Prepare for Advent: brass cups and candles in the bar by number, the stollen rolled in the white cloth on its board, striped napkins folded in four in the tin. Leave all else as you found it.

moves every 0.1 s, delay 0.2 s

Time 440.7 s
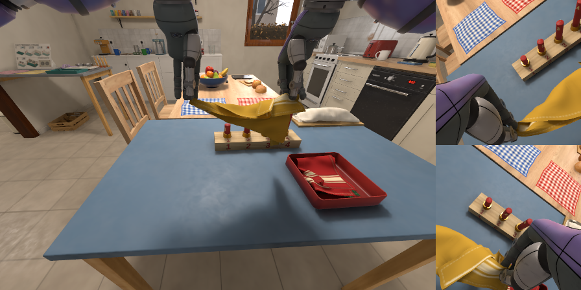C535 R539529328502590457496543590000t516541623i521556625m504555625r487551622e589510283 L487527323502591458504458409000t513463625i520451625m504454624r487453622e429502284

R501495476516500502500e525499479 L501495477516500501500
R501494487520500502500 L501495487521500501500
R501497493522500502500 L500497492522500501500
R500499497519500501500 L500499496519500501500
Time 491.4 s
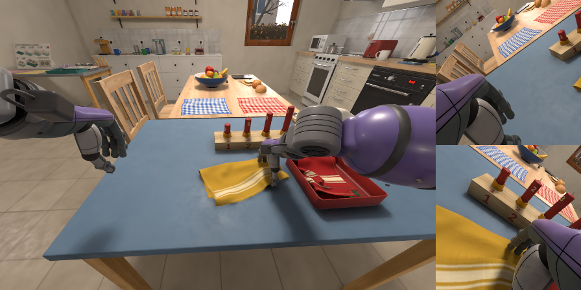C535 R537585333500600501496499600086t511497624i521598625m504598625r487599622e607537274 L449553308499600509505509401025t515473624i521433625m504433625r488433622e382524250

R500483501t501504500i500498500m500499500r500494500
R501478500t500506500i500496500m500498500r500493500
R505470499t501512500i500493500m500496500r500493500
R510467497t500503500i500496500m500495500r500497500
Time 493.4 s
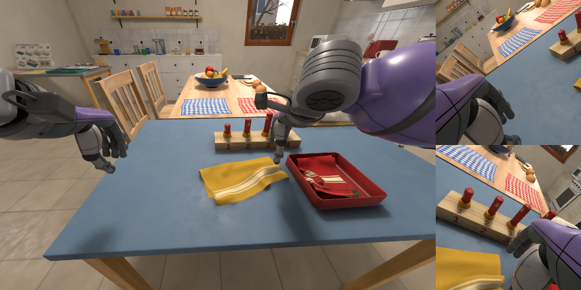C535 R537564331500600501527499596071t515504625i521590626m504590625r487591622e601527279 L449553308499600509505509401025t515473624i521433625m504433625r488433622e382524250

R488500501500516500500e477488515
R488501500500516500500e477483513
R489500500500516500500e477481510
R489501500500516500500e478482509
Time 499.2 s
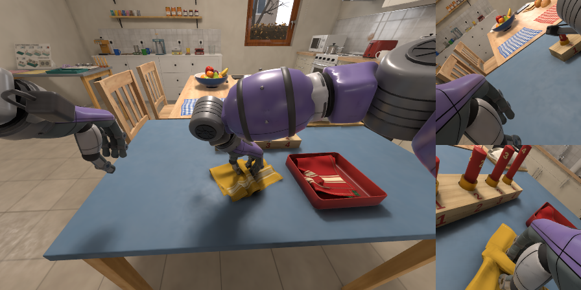C535 R519585333501600501594499535013t515535623i521562624m504563625r487559622e561517296 L449553308499600509505509401025t515473624i521433625m504433625r488433622e382524250

R500498500t501506498i500496499m500497499
Rt501510497i500494499m500496499
R500497500r500499500
Rm500498500
Rt500504499i500497499m500498500r500498500
hold
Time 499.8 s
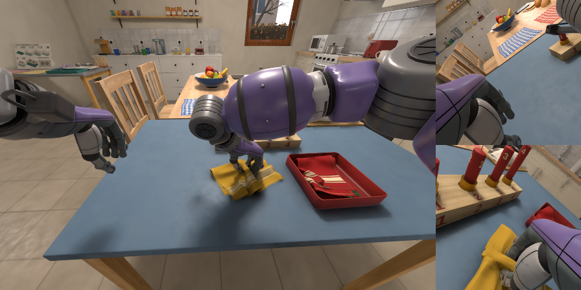C535 R519584333501600500594499535001t516542621i521557624m504559624r487558622e561516296 L449553308499600509505509401025t515473624i521433625m504433625r488433622e382524250

Rt500504499i500496499m500498500r500498500
hold
Rt500505499
Ri500495499m500498500r500499500
hold
Rt500506498i499494498m500497499r500498500
Rt500507498i499494498m500497499r500498500
hold
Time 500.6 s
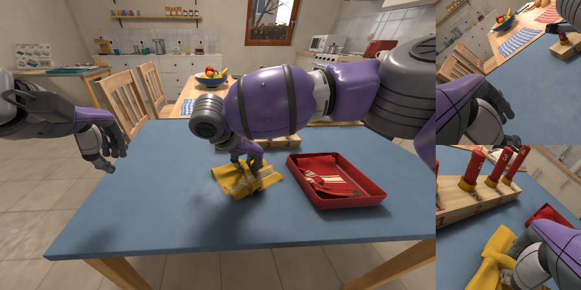C535 R519584333501600501594499535000t516543622i521557625m504556624r487554622e561516296 L449553308499600509505509401025t515473624i521433625m504433625r488433622e382524250

hold
Ri500493498m500497499r500499500
R500499500t500507497
R500496500r500499500
R500492500t500508497i500492497m500497499r500499500
R500488500
R500483500
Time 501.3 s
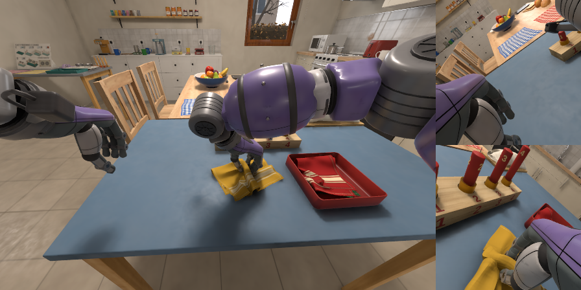C535 R519583333501600500594499535000t516542622i521557625m504556625r487552622e561515296 L449553308499600509505509401025t515473624i521433625m504433625r488433622e382524250

R501479500
R501476499
R502475499
R502474499500501500500
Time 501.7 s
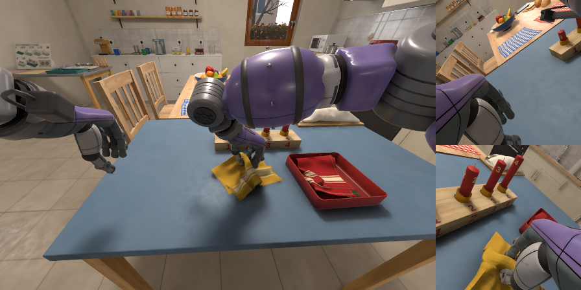C535 R519575332501600500594499535000t516542622i522556625m504556625r487552622e562512294 L449553308499600509505509401025t515473624i521433625m504433625r488433622e382524250

R503475497500503500500
R503475497500505500500
R504475496500506500500
R504476496500505500500
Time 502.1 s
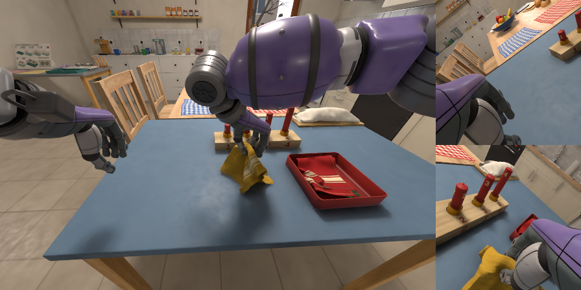C535 R520564332500600501595499532000t516542622i522556625m504556625r487552622e563507292 L449553308499600509505509401025t515473624i521433625m504433625r488433622e382524250

R505478496500505500500
R505480497500505500500e499487494
R504484497500504500500e498487494
R502486497e500489494
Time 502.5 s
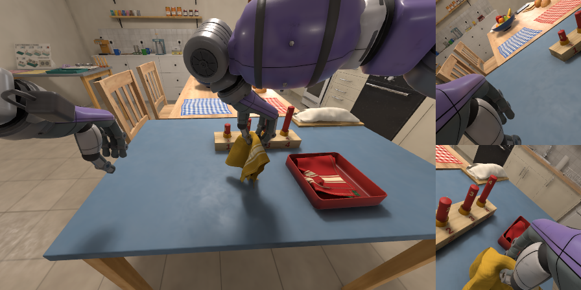C535 R522555330500600501597500525000t516542622i522556625m504556625r487552622e563502290 L449553308499600509505509401025t515473624i521433625m504433625r488433622e382524250

R502490498500502500500e500493496
R502495499e498495498
R501498500
hold
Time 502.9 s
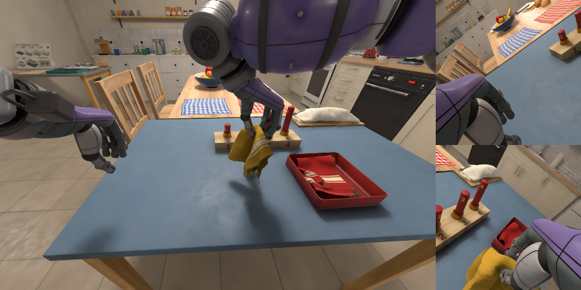C535 R523551329500600501598500522000t516542622i522556625m504556625r487552622e563499288 L449553308499600509505509401025t515473624i521433625m504433625r488433622e382524250

hold
hold
hold
hold
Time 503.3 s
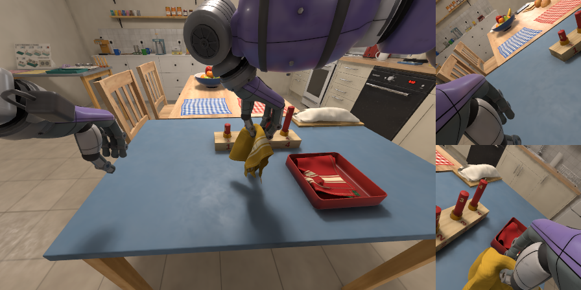C535 R523550329500600501598500522000t516542622i522556625m504556625r487552622e563498288 L449553308499600509505509401025t515473624i521433625m504433625r488433622e382524250

hold
hold
hold
hold
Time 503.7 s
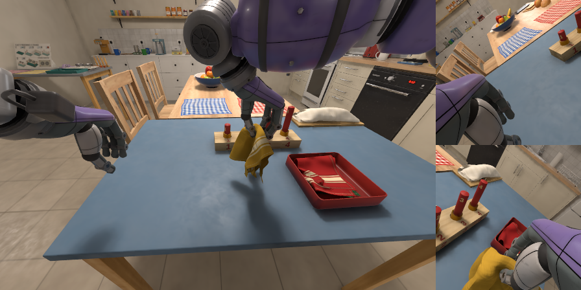C535 R523550329500600501598500522000t516542622i522556625m504556625r487552622e563498288 L449553308499600509505509401025t515473624i521433625m504433625r488433622e382524250

hold
hold
hold
hold
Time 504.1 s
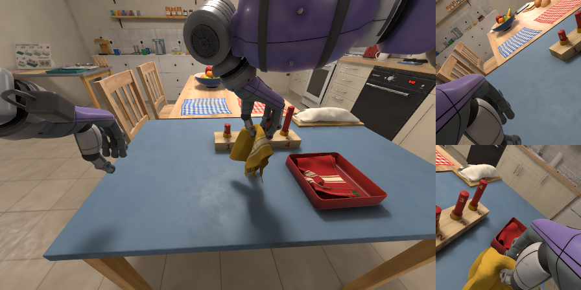C535 R523550329500600501598500522000t516542622i522556625m504556625r487552622e563498288 L449553308499600509505509401025t515473624i521433625m504433625r488433622e382524250

hold
hold
hold
hold
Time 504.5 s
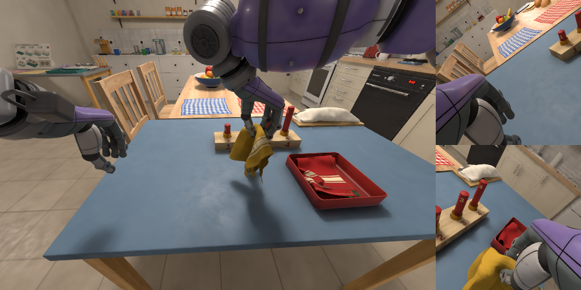C535 R523550329500600501598500522000t516542622i522556625m504556625r487552622e563498288 L449553308499600509505509401025t515473624i521433625m504433625r488433622e382524250

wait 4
R503500500498500499500
R507500500496501499500
R512501501495502499500e502497498
R516501501494502499500e504495496
R519501501491502499500e505495496
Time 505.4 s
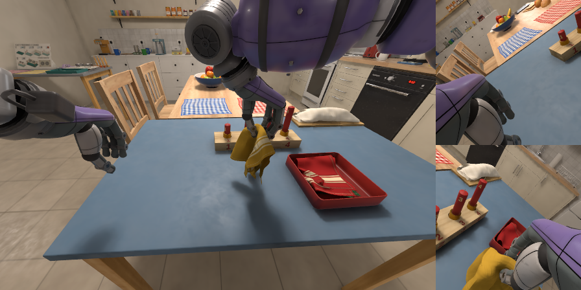C535 R525551329501600497598499521000t516542622i522556625m504556625r487552622e564498288 L449553308499600509505509401025t515473624i521433625m504433625r488433622e382524250

R523501502489502498500e505496496
R524501502489502498500e503495496
R525502502489503498500e502495496
R525502502489503498500e501496497
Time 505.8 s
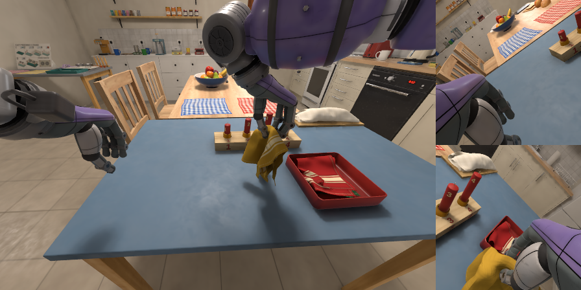C535 R533551329503599485598500518000t516542622i522556625m504556625r487552622e566497286 L449553308499600509505509401025t515473624i521433625m504433625r488433622e382524250

R525503502490503497500e500497498
R523505501492502498500e503500499
R523505501495501498500e507501499
R524506501
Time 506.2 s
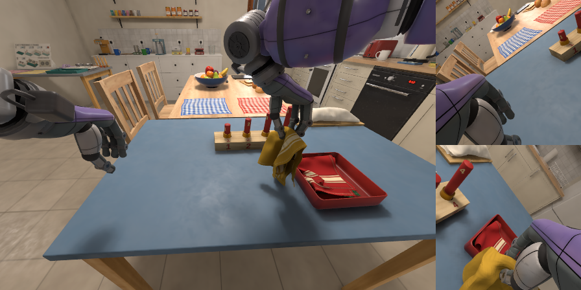C535 R543552329505595470599499514000t516542622i522556625m504556625r487552622e566495285 L449553308499600509505509401025t515473624i521433625m504433625r488433622e382524250

R524506501499500500500
R524507501
R523507501500500500500
R523508501
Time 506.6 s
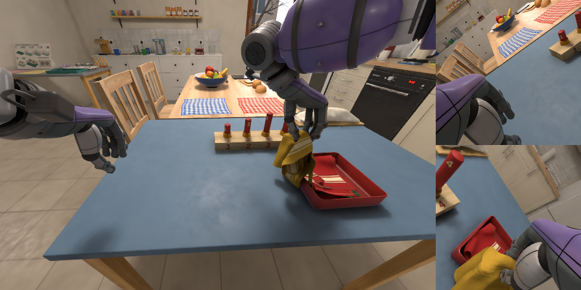C535 R553554330505594466599500514000t516542622i522556625m504556625r487552622e572497284 L449553308499600509505509401025t515473624i521433625m504433625r488433622e382524250

R523509501
R523510501
R523510501
R522510502e517512498
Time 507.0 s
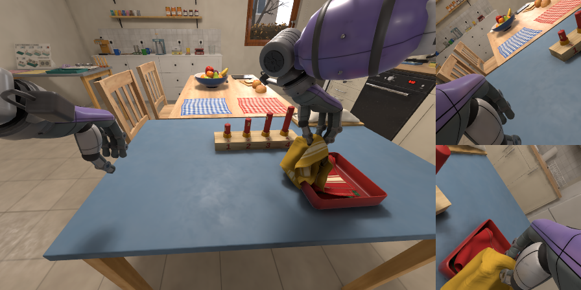C535 R563558330505594466599499514000t516542622i522556625m504556625r487552622e579499283 L449553308499600509505509401025t515473624i521433625m504433625r488433622e382524250

R522510501
R520510501
R518509501
R516509501 L500500500
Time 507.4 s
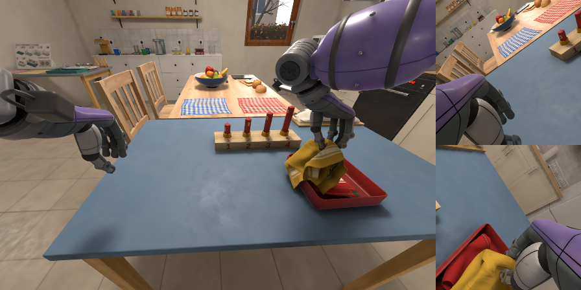C535 R572562330505594466599499513000t516542622i522556625m504556625r487552622e585503281 L449553308499600509505509401025t515473624i521433625m504433625r488433622e382524250

R513507501
R510506500
R507504500e507507499
Re504505500
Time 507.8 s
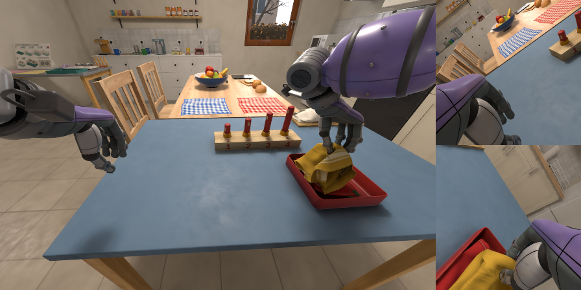C535 R578565331505594466599499514000t516542622i522556625m504556625r487552622e589504280 L449553308499600509505509401025t515473624i521433625m504433625r488433622e382524250

hold
hold
hold
R501498500500501502500
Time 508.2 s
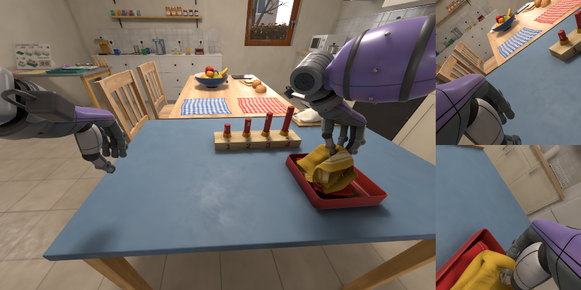C535 R579566331505594467599499514000t516542622i522556625m504556625r487552622e590506280 L449553308499600509505509401025t515473624i521433625m504433625r488433622e382524250

R501497500500501504500
R502495500501502507500
R502494500501503508500
R503493500501504511500
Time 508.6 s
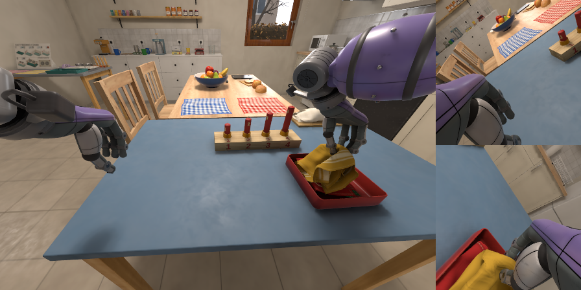C535 R579565331500594467599505512000t516542622i522556625m504556625r487552622e591506279 L449553308499600509505509401025t515473624i521433625m504433625r488433622e382524250

R504493500501504513500
R505495500501504514500
R506497500502504514500
R507501500502504514500e517513491
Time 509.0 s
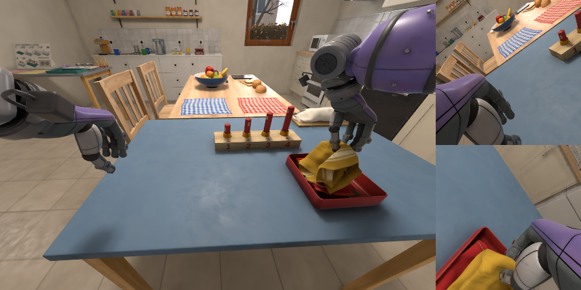C535 R580562331482593469597521507000t516542622i522556625m504556625r487552622e596507276 L449553308499600509505509401025t515473624i521433625m504433625r488433622e382524250

R508503500502504514500e517516492
R509505500501504514500e515513491
R508506500501503513500
R507509499502502510500
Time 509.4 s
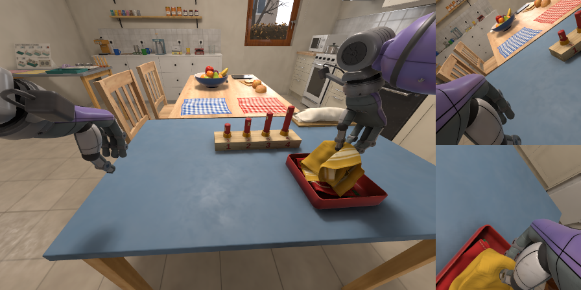C535 R582563331462588473592540502000t516542622i522556625m504556625r487552622e602512272 L449553308499600509505509401025t515473624i521433625m504433625r488433622e382523250

R506511499503501507500
R505510499503501505500
R504508500502501503500
R502506500502501502500
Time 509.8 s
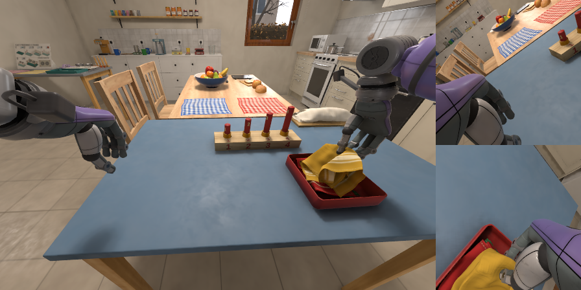C535 R584567331451584477586550502000t516542622i522556625m504556625r487552622e607516269 L449553308499600509505509401025t515473624i521433625m504433625r488433622e382524250

R501504500
R501502500
hold
hold
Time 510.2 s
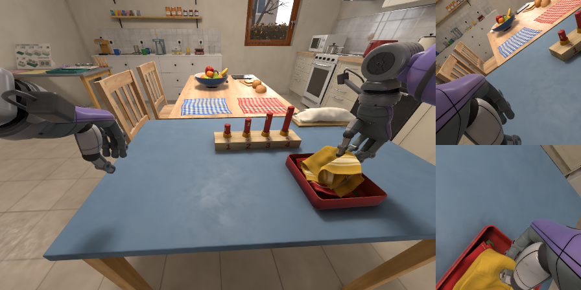C535 R585568331449584479585552502000t516542622i522556625m504556625r487552622e608517268 L449553308499600509505509401025t515473624i521433625m504433625r488433622e382524250

hold
R498498499501499499500
R497495498503498497500
R495490498505497495500e503501497
R494487497506496493500e504500494
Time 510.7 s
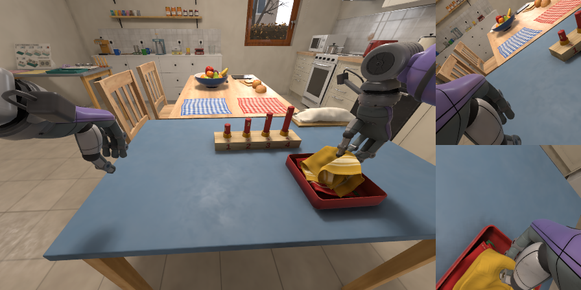C535 R585568331451585479586550504000t516542622i522556625m504556625r487552622e608516267 L449553308499600509505509401025t515473624i521433625m504433625r488433622e382524250

R492485496507495491500e503497494
R491482495509494490500e503496494
R490480495510494489500e503498495
R489481494510494489500e502498496
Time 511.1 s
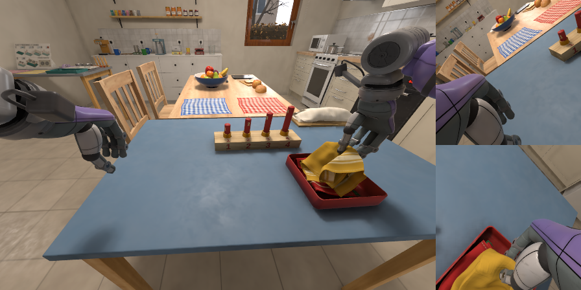C535 R582562329463592486591539515000t516542622i522556625m504556625r487552622e610515265 L449553308499600509505509401025t515473624i521433625m504433625r488433622e382524250

R489483493510494491500e503499495
R489483493511494493500e504502495
R490483492512493496500
R489484492513492497500
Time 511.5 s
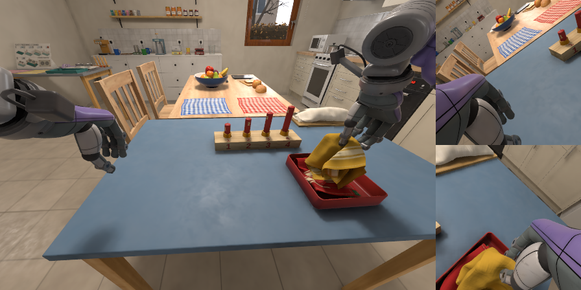C535 R578554327476597498593523527000t516542622i522556625m504556625r487552622e611515263 L449553308499600509505509401025t515473624i521433625m504433625r488433622e382523250

R489485491514493498500e509507489
R488487491513493498500e508511492
R489489490513493498500e508512492
R489491489513492498500
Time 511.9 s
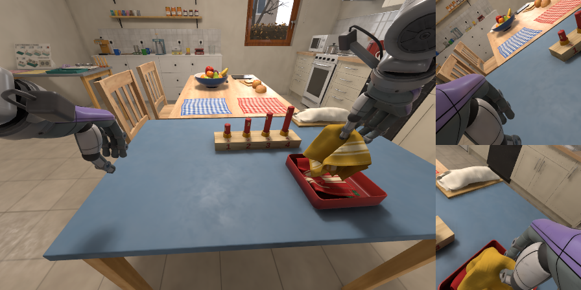C535 R574548324480597514591513540000t516542622i522556625m504556625r487552622e615518259 L449553308499600509505509401025t515473624i521433625m504433625r488433622e382524250

R488492487513492501500
R487493485513492503500e509511485
R486494485512493504500e509512486
R487496486510493504500e508512487
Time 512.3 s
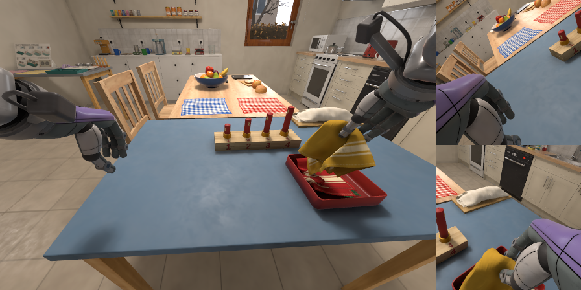C535 R569545320477593530586504552000t516542622i522556625m504556625r487552622e618522253 L449553308499600509505509401025t515473624i521433625m504433625r488433622e382524250

R489497488509494504500
R492499490507495504500
R494499492505496503500
R496500494503497502500
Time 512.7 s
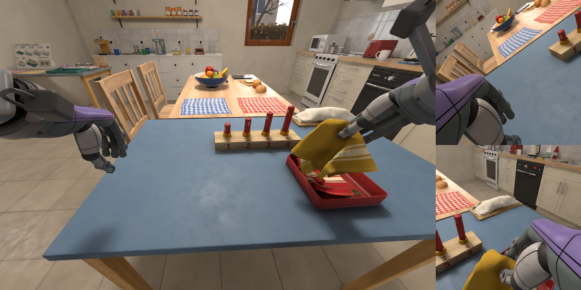C535 R564543315470587540581501559000t516542622i522556625m504556625r487552622e621526248 L449553308499600509505509401025t515473624i521433625m504433625r488433622e382524250

hold
R499500499
R500500500500500500500
hold
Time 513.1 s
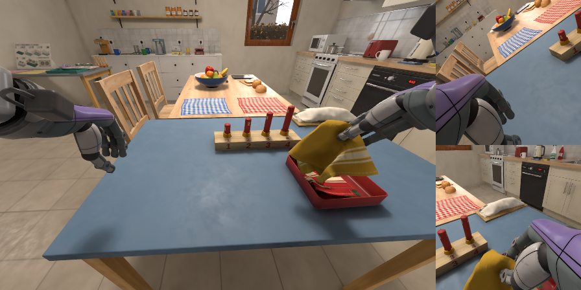C535 R563543314467585542579501561000t516542622i522556625m504556625r487552622e622526246 L449553308499600509505509401025t515473624i521433625m504433625r488433622e382524250

R500500500
hold
hold
hold
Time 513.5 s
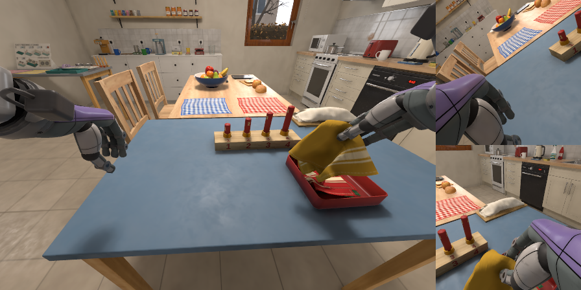C535 R562543314467585542579501561000t516542622i522556625m504556625r487552622e622526246 L449553308499600509505509401025t515473624i521433625m504433625r488433622e382524250

hold
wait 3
R501503501
R503505502
R504509503500500501500
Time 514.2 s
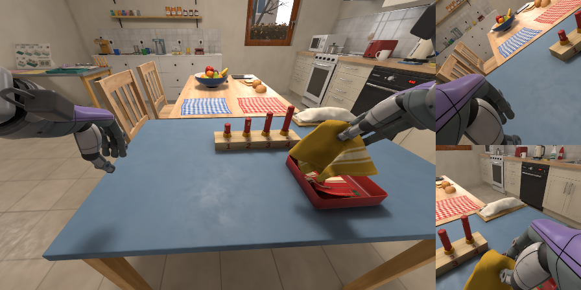C535 R563543314467585542579501561000t516542622i522556625m504556625r487552622e622526246 L449553308499600509505509401025t515473624i521433625m504433625r488433622e382523250

R506511504
R508514506499500501500
R510515508498500502500
R511515509496501502500
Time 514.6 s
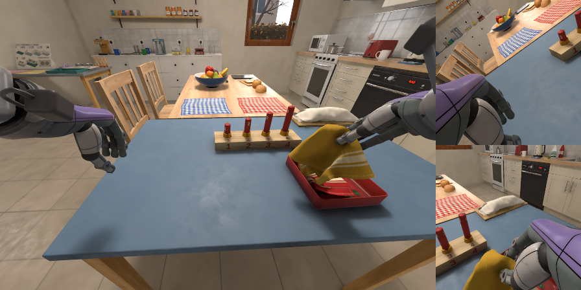C535 R565547315466585541579502561000t516542622i522556625m504556625r487552622e623529243 L449553308499600509505509401025t515473624i521433625m504433625r488433622e382523250

R511515510494503502500
R512513511493504503500
R512513511493504503500
R513512511493504503500
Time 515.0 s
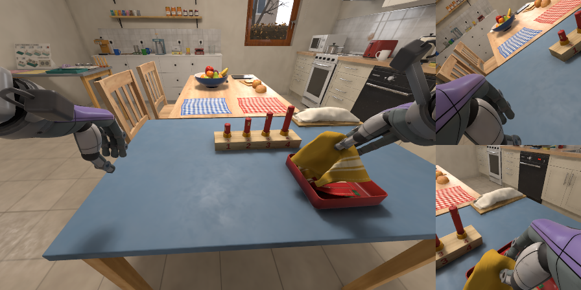C535 R569554319464586536581509558000t516542622i522556625m504556625r487552622e623531243 L449553308499600509505509401025t515473624i521433625m504433625r488433622e382524250

R513513511493504502500
R513513511492504503500
R512513511491505503500
R512513511489507504500
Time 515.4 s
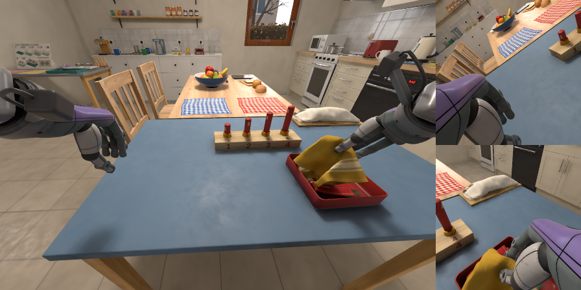C535 R575559323463588529583518552000t516542622i522556625m504556625r487552622e623531244 L449553308499600509505509401025t515473624i521433625m504433625r488433622e382524250

R512514511488507504500
R512513511488507504500
R511512510489507504500
R508510508491506504500
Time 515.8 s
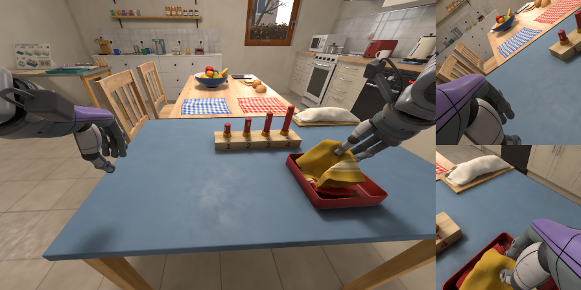C535 R579564327459590518586531540000t516542622i522556625m504556625r487552622e621531250 L449553308499600509505509401025t515473624i521433625m504433625r488433622e382524250

R506508506493505503500
R505506505495504502500
R504504503496503501500
hold
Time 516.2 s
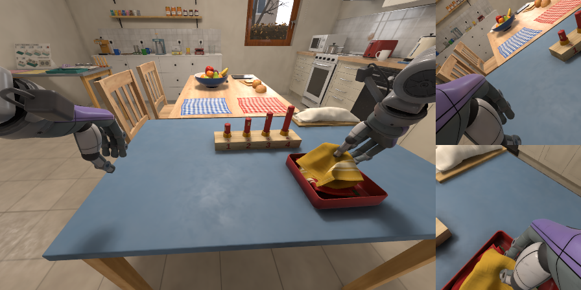C535 R582568330456589511587539530000t516542622i522556625m504556625r487552622e619531254 L449553308499600509505509401025t515473624i521433625m504433625r488433622e382523250

hold
R500500500
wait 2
R501502501498501499500
R501504502497503498500
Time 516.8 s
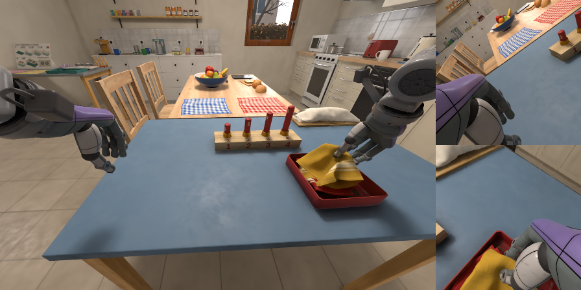C535 R583568330456589510587540528000t516542622i522556625m504556625r487552622e619531254 L449553308499600509505509401025t515473624i521433625m504433625r488433622e382524250

R502506502495504497500
R502507502494504497500
R502506502495504498500
R501504502497503498500
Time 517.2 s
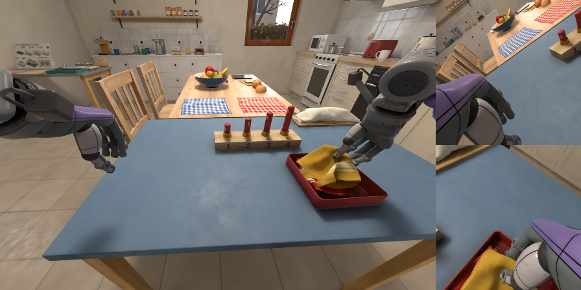C535 R584570331460591506590538521000t516542622i522556625m504556625r487552622e617531258 L449553308499600509505509401025t515473624i521433625m504433625r488433622e382523250

R501502501
hold
hold
R500500500499500500500
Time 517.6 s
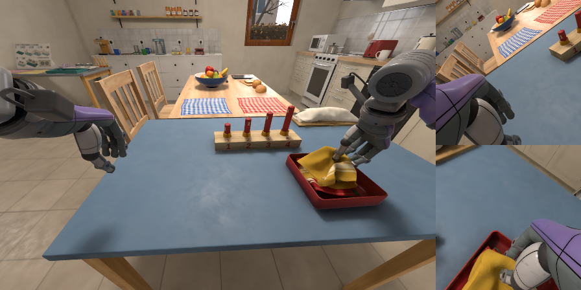C535 R584572331461592505591537518000t516542622i522556625m504556625r487552622e616531260 L449553308499600509505509401025t515473624i521433625m504433625r488433622e382523250

hold
R500500500500500500500
Ri499493498
Rt500501499i499499499m500502500r500505500
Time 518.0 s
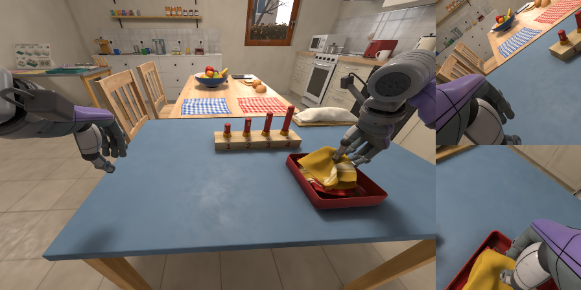C535 R584572331461592504591537518000t516542622i522556625m504556625r487552622e616530260 L449553308499600509505509401025t515473624i521433625m504433625r488433622e382523250

Rt499487502i499510501m500512501r500511500
Rt499478502i500517500m500516500r500521500
Rt499479502i500516501m500514500
Rm500509500r500512500
